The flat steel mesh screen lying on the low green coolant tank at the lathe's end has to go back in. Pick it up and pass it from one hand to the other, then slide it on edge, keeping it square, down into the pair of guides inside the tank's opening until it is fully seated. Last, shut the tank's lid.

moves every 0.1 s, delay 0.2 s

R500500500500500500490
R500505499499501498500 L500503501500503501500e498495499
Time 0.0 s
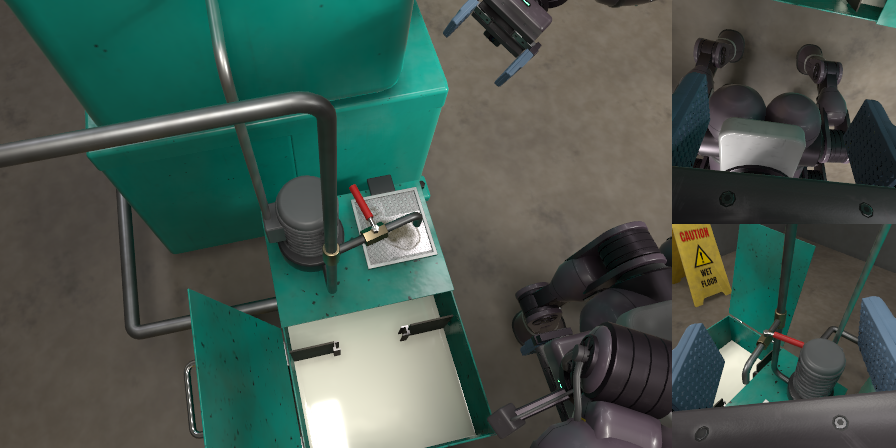C566 R548646380433507426427472563094e663622413 L563666267501600499478501598094e543641185

R499513498497503495479 L499508502501507502500e496488497
R498524496495505491500 L498514502501511504500e494480496
R496533495494508487485 L497519503502515506500e494480496
R496538494493509485500 L497521504502518507500e497490497
R497540493493509484490 L497523504502519507500e501501497
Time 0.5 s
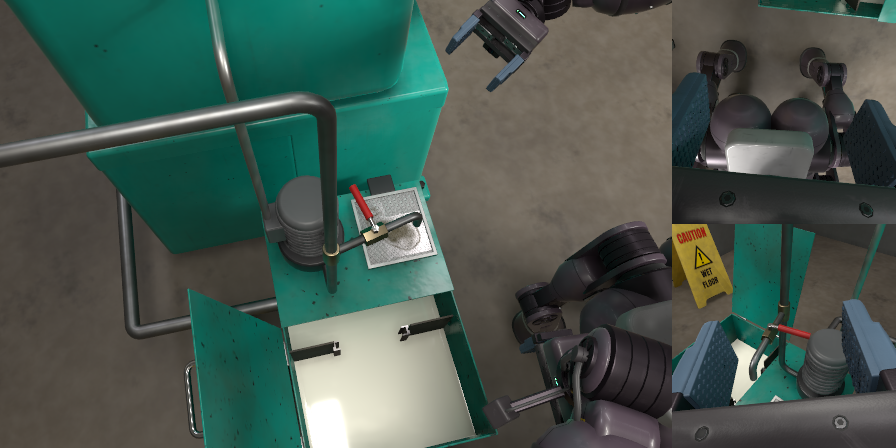C566 R547653379431509429428481567066e663623413 L563670267497600500489499599094e542636185

R497540493493509484500 L497523504502519506500
R497540493493509484490 L497523505503519507500
R497540493492509484500 L497523505503519507500
R497541493492509484489 L497523504502519507500
R497541493493509484500 L497523504502519507500
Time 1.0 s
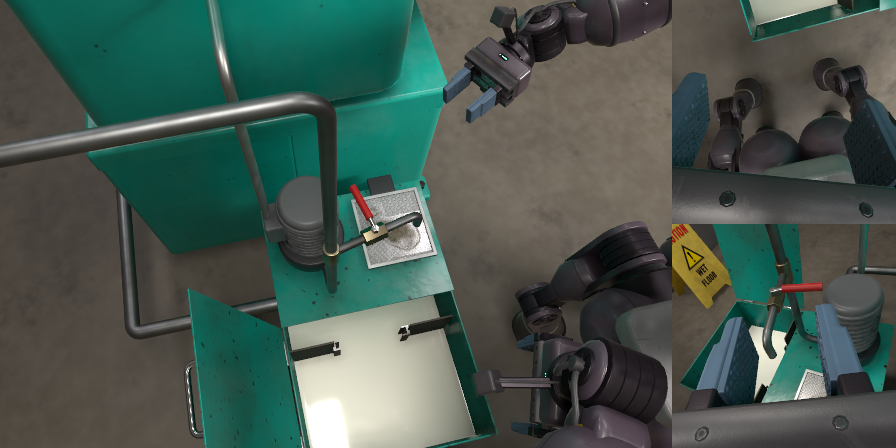C566 R546673376424521438439509579042e659625415 L561681269486599508522496597094e542636183

R498541493493509484490 L498523505502519507500e503503496
R498540493493509484500 L498523505502519507500e502502497
R497540493493509483490 L497522505502519507500
R497541493493509483500 L497523505502519507500
R497540493493509484489 L497523506501519508500
